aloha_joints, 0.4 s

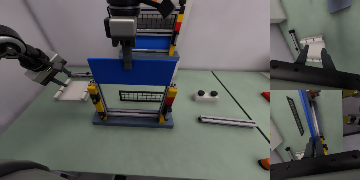R joints 121 -6 -94 74 -58 92 157, 372 109 317, 0 0 -100, -98 -21 0, 6. L joints 102 97 -95 128 -100 75 -76, 377 391 193, 42 0 -91, -86 31 -40, 37. Torso joints 402. Base. Head 15 45. Camera 119 21 478, 68 18 -71, 26 -97 0
[1.784, 1.696, -1.665, 2.231, -1.749, 1.306, -1.325, 0.33, 2.114, -0.109, -1.643, 1.288, -1.017, 1.604, 2.748, 0.05, 0.402, 0.000, 0.000, 0.000, 0.260, 0.785]

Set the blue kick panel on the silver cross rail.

[1.784, 1.696, -1.665, 2.231, -1.749, 1.306, -1.325, 0.33, 2.098, -0.107, -1.656, 1.307, -1.030, 1.581, 2.757, 0.00, 0.402, 0.000, 0.000, 0.000, 0.260, 0.785]
